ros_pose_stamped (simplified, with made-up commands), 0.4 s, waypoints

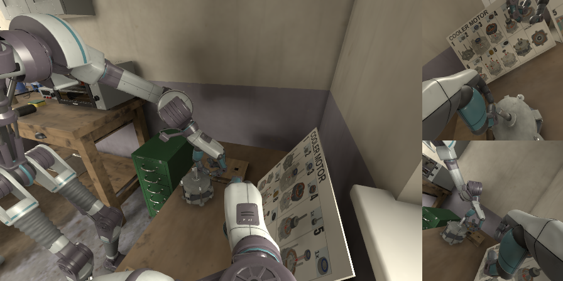R 771 -64 168, -9 56 -82, -14 81 57, 19, tips 24 31 133, 25 86 135, 8 54 93. L 638 149 78, 0 -1 -100, -100 -3 0, 0, tips 24 -46 133, 27 -71 136, 9 -55 92. Base. Camera 811 -359 535, -27 82 -51, 96 28 -4
right_pose: {position: {x: 0.7710, y: -0.0638, z: 0.1685}, orientation: {x: 0.081, y: -0.951, z: -0.296, w: 0.024}}
right_gripper: {position: 0.0191}
right_thumb: {thumb_x: 0.0244, thumb_y: 0.0307, thumb_z: 0.1334}
right_index: {index_x: 0.0254, index_y: 0.0862, index_z: 0.1351}
right_middle: {middle_x: 0.0084, middle_y: 0.0542, middle_z: 0.0925}
left_pose: {position: {x: 0.6384, y: 0.1492, z: 0.0779}, orientation: {x: 0.717, y: -0.697, z: 0.002, w: 0.003}}
left_gripper: {position: 0.0000}
left_thumb: {thumb_x: 0.0242, thumb_y: -0.0457, thumb_z: 0.1334}
left_index: {index_x: 0.0273, index_y: -0.0710, index_z: 0.1357}
left_middle: {middle_x: 0.0090, middle_y: -0.0546, middle_z: 0.0923}
base: {forward: 0.0000, left: 0.0000, turn_left: 0.000}

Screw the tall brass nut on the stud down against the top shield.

right_pose: {position: {x: 0.7714, y: -0.0642, z: 0.1682}, orientation: {x: 0.081, y: -0.951, z: -0.296, w: 0.024}}
right_thumb: {thumb_x: 0.0244, thumb_y: 0.0301, thumb_z: 0.1334}
right_index: {index_x: 0.0254, index_y: 0.0862, index_z: 0.1350}
right_middle: {middle_x: 0.0084, middle_y: 0.0548, middle_z: 0.0927}
left_pose: {position: {x: 0.6380, y: 0.1492, z: 0.0784}, orientation: {x: 0.707, y: -0.707, z: -0.003, w: -0.004}}
left_thumb: {thumb_x: 0.0249, thumb_y: -0.0478, thumb_z: 0.1319}
left_index: {index_x: 0.0274, index_y: -0.0679, index_z: 0.1339}
left_middle: {middle_x: 0.0089, middle_y: -0.0547, middle_z: 0.0884}
base: {forward: 0.0005, left: -0.0004, turn_left: 0.000}
